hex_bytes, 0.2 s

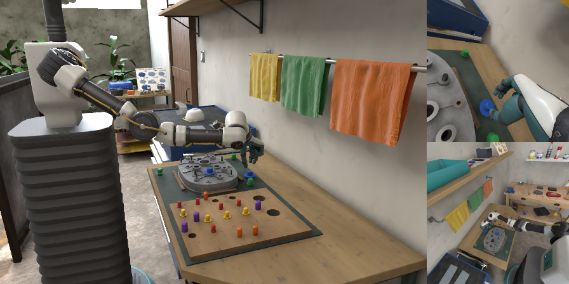R 133 464 1164, 4 100 5, 62 -7 78, 32, tips 15 23 124, 24 70 126, 6 70 126, -10 40 66, -22 39 60. Base. Camera 535, -1 31 95, 100 2 0

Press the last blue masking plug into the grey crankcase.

7FF805820800800800AB4800800800800800800800800800800800800800800800800800800
